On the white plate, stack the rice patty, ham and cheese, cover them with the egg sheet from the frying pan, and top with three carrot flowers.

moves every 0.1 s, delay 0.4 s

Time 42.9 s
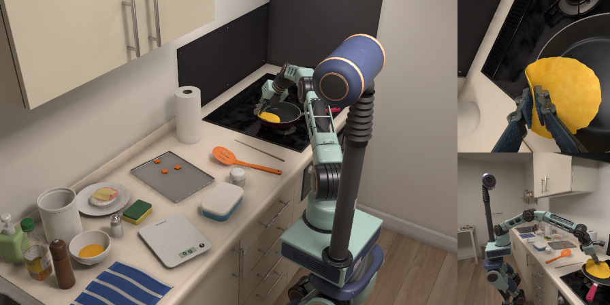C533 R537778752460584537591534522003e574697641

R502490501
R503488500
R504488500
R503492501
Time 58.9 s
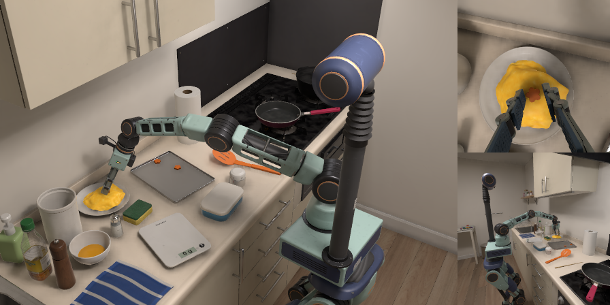C533 R391784624456590501503500600038e498701583

R543497532500506499500
R543499532500508499503
R543500530500508499500
R544500531500507498500
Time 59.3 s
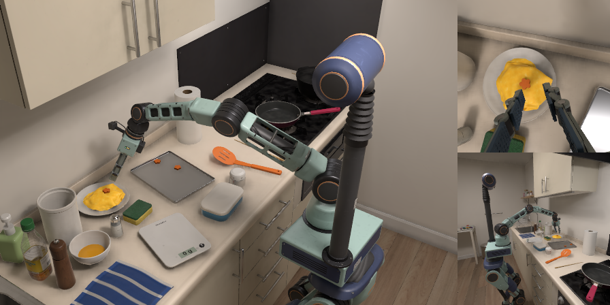C533 R404773632456590504508500600038e507685583

R544501532500507498500
R543501533500507499500
R543503531500507499500
R544505532500508499500
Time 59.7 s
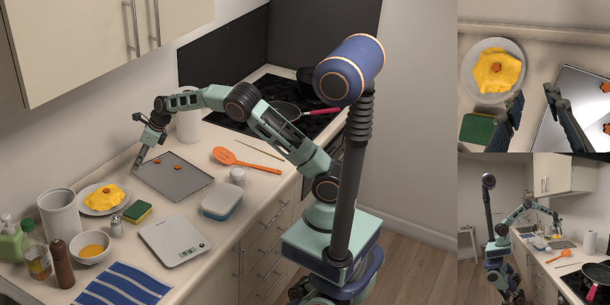C533 R423773645457590508519500598041e515675586

R541509530500506499500
R539514528500505499503
R530516522500504499500
R521514515500503499500
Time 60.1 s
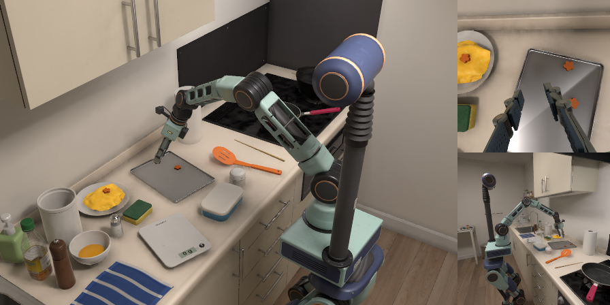C533 R442774658459590512529500596041e522670590

R510509508
R503503502500501500500
hold
hold
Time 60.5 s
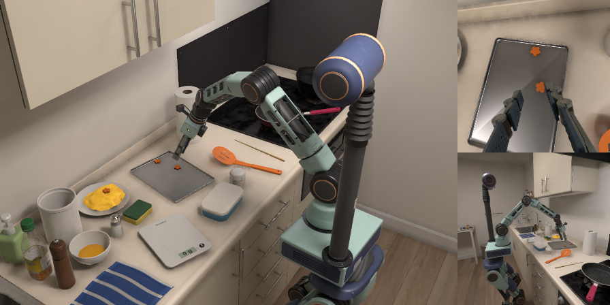C533 R457779669461591515536500593044e526670596

hold
hold
R494511502
R487523503
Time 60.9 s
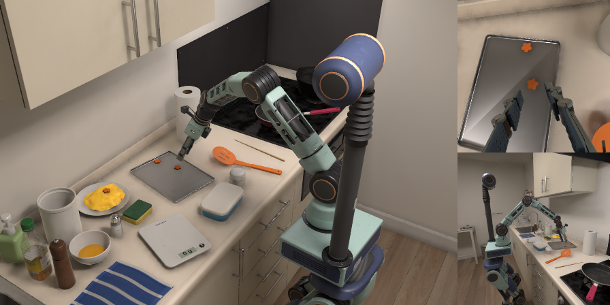C533 R459781670461591516537500593044e526670596

R485529503
R488524503500499500500
R493519502
R495517502
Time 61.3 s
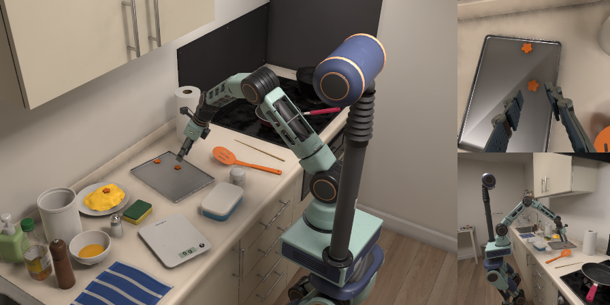C533 R456785671461591515537500593044e524673598

R498509501
hold
R501501500
R500501500500500500480
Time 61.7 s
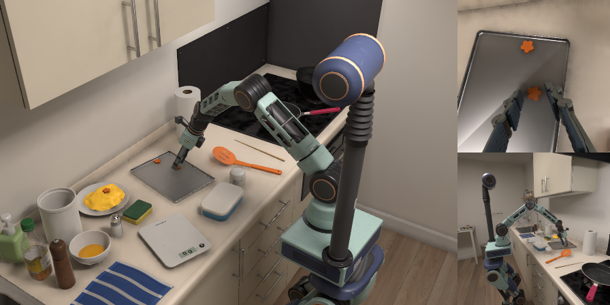C533 R452795672461591515536500593044e520680602

hold
hold
hold
hold
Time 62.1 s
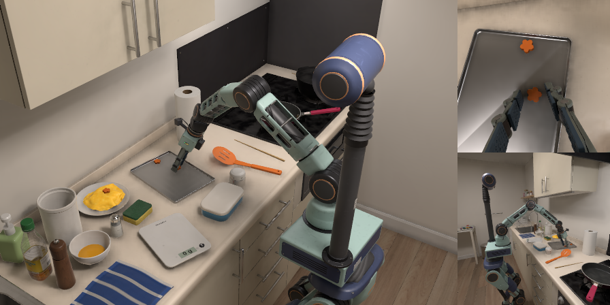C533 R452795672461591515536500593043e520680602

hold
R500493500
R499484499
R497475498
R494472494501497501500
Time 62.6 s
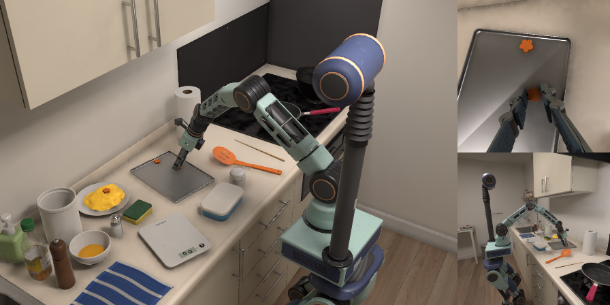C533 R452795672461591515536500593027e520680602

R489474489502491501500
R484478485503485502500
R477481480503481503500
R473483476503481503500
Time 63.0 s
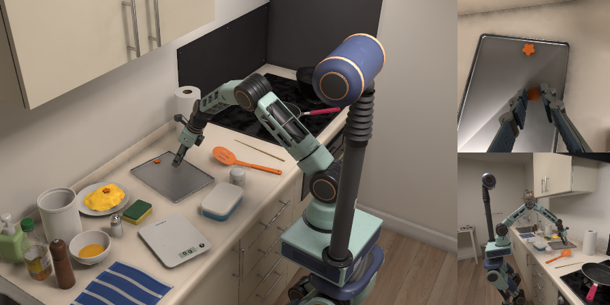C533 R451787671461591515536500593027e522676598

R473487475503483502500
R473490475503485502500
R476494478503484503500
R480496481503482503500
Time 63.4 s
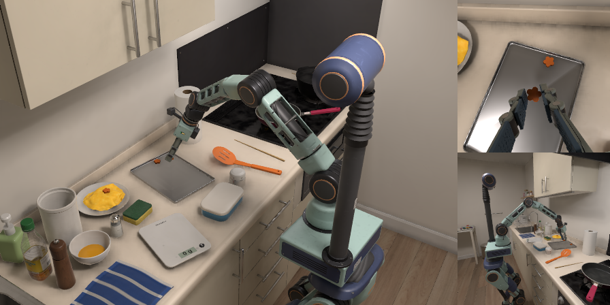C533 R443778664455589509514497599027e524673597

R480498482503481503500
R478498480503482503500
R476498478503482503500
R476499477503482503500
